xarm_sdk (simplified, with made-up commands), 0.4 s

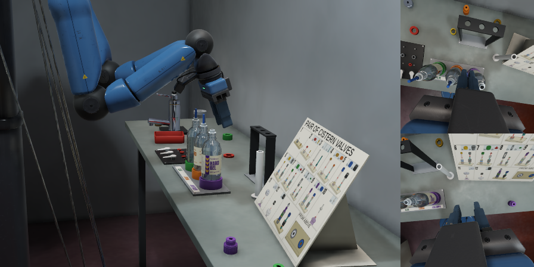R 485 -249 1091, 34 2 -94, 7 -100 0, 32. L 555 23 1076, 34 1 -94, 0 -100 0, 6. Base. Camera 49 -1604 1383, 26 94 -23, 97 -26 2
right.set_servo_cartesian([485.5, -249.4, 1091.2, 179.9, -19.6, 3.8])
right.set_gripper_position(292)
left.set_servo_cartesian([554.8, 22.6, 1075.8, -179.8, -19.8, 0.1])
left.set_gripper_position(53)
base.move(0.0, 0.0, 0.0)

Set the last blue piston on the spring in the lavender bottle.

right.set_servo_cartesian([485.4, -249.4, 1091.3, 179.9, -19.6, 3.8])
left.set_servo_cartesian([522.7, -31.7, 1086.1, -180.0, -19.7, 0.1])
left.set_gripper_position(0)
